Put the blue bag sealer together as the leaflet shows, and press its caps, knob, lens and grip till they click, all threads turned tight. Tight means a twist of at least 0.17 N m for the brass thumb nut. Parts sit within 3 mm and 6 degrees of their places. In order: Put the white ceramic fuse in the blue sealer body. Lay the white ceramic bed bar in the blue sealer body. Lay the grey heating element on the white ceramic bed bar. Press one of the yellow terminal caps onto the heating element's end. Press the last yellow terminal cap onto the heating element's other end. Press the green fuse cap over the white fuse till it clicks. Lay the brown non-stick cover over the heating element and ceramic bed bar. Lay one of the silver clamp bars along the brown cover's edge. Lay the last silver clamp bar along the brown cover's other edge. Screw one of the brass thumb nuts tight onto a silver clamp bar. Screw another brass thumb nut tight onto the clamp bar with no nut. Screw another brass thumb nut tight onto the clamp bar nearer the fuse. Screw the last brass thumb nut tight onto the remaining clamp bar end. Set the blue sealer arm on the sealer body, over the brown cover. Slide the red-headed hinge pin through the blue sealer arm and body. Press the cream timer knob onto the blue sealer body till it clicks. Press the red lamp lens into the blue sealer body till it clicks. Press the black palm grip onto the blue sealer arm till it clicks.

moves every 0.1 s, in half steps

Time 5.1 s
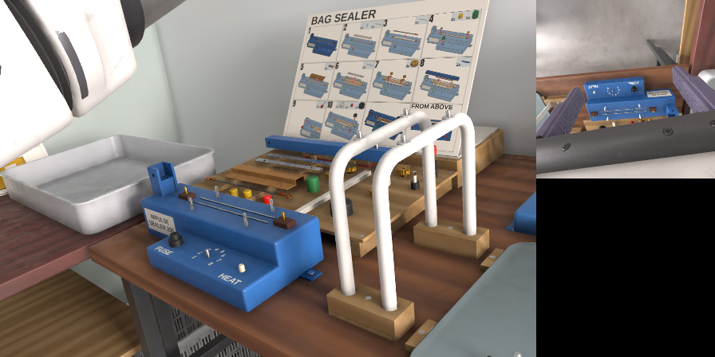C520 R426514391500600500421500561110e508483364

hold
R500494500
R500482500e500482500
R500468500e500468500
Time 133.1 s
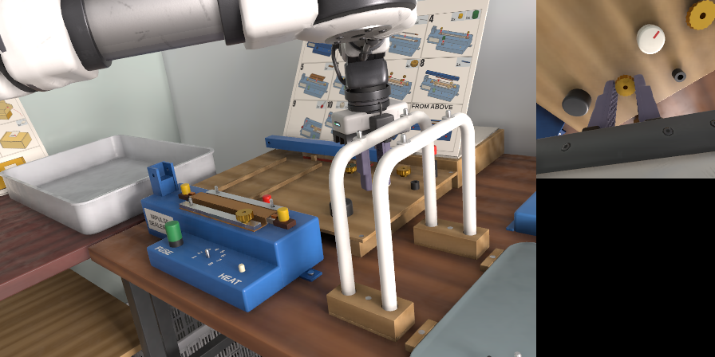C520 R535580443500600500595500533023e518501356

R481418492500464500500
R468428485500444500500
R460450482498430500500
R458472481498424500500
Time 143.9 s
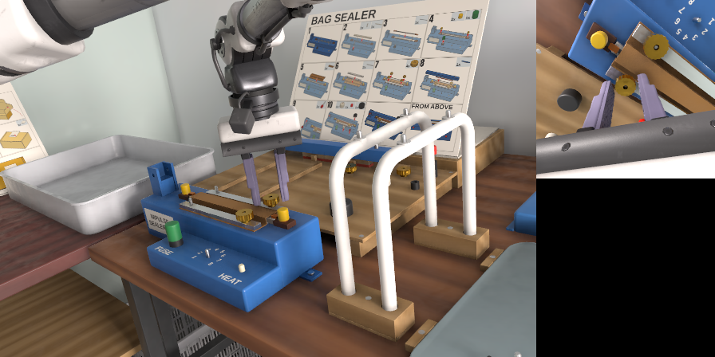C520 R493572423500600500400500493031e516488340

R500500500500496500500
R500500500500500500483
hold
hold
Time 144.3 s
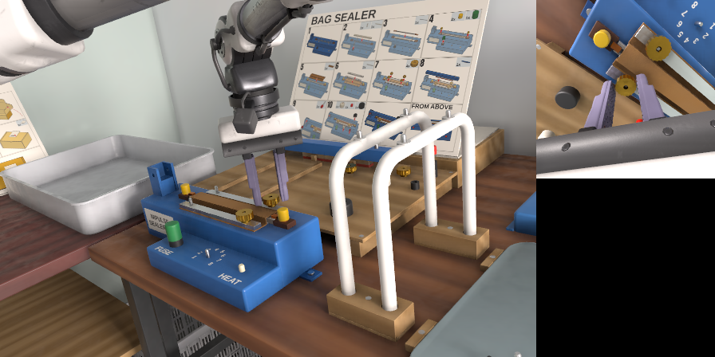C520 R493571423500600500400500491028e516488339

hold
hold
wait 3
R500500500500546500500e502508498
R500500500500594500500
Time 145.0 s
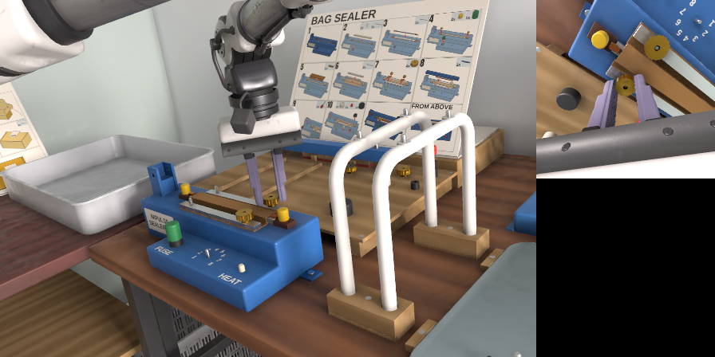C520 R493571423500600500400500503023e516489339

R500500500500614500500
R500500500500614500500
R500500500500614500500
R500500500500616500500
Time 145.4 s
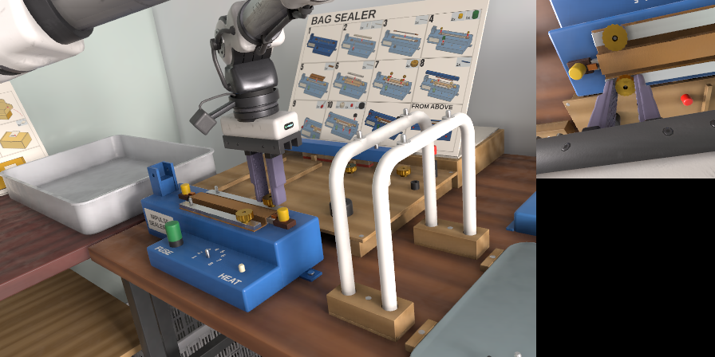C520 R493572423500600500427500568023e516488340

R500500500500616500500
R500500500500614500500
R500500500500614500500
R500500500500616500500
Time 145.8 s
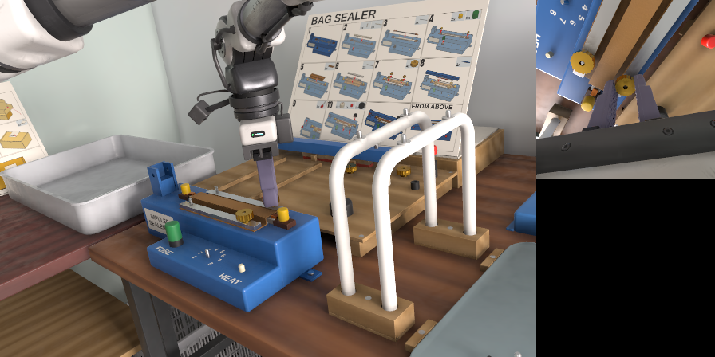C520 R493572423500600500512500599023e516487340

R500500502500616500500
R500500502500614500500
R500500502500614500500
R500500502500616500500
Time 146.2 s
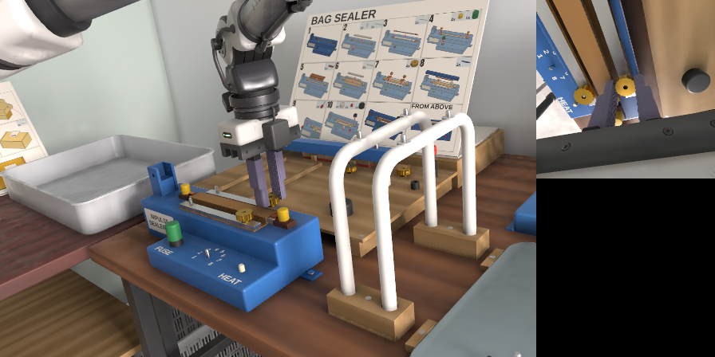C520 R493572423500600500582500558023e516485340

R500500502500616498500
R500500502500614498500
R500500502500614500500
R500500502502616500500
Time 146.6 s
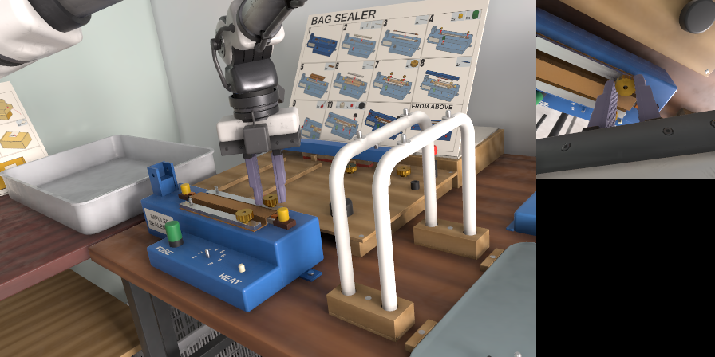C520 R493572423500600499599500489023e516484341

R502500502502616500500
R502500502500616498500
R502500502500614498500
R502500502500614500500
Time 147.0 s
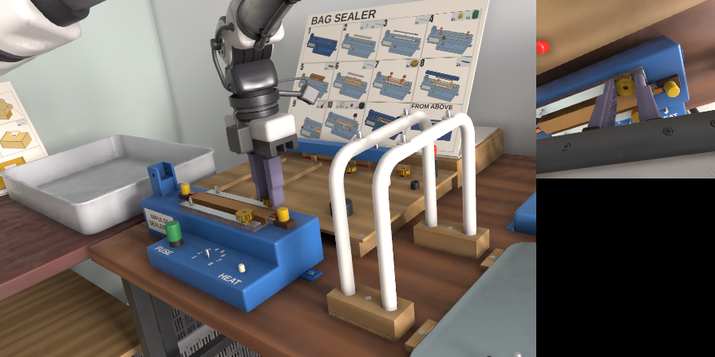C520 R493572423500600499549499413023e515482342

R502500502500616500500
R502500500500616498500
R502500500500616498500
R502498500500614498500
